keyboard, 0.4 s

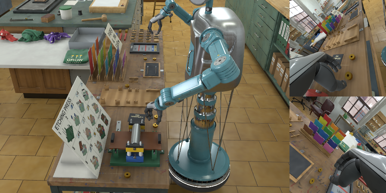R 76 739 2055, 0 100 0, -100 0 4, 27, tips 14 26 124, 21 68 125, 4 68 125. L 49 903 1215, 0 100 0, 66 0 -75, 37, tips 15 -21 124, 24 -73 125, 6 -73 125. Base. Camera 949, 0 53 85, 100 0 0

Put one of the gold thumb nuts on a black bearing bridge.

L> d9 f30 w7 x17 thumb 0 -10 0 index 0 10 0 middle 0 10 0
